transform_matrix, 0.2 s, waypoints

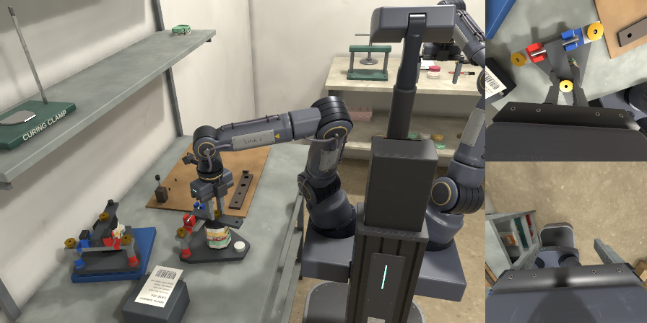R 417 -154 311, 0 0 -100, 0 -100 0, 110. L -206 459 135, 0 0 -100, 85 -52 0, 24. Base. Camera -953 124 799, 81 26 -53, 27 -96 -7
right matrix: 1.000 0.000 -0.002 0.417 0.000 -1.000 0.001 -0.154 -0.002 -0.001 -1.000 0.311; gripper: 0.110
left matrix: 0.522 0.853 -0.002 -0.206 0.853 -0.522 0.004 0.459 0.003 -0.004 -1.000 0.135; gripper: 0.024
base: 0.000 0.000 0.000

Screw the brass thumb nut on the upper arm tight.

right matrix: 1.000 0.000 -0.001 0.418 0.000 -1.000 0.000 -0.154 -0.001 0.000 -1.000 0.311
left matrix: 0.668 0.744 -0.002 -0.206 0.744 -0.668 0.005 0.458 0.002 -0.005 -1.000 0.130; gripper: 0.018
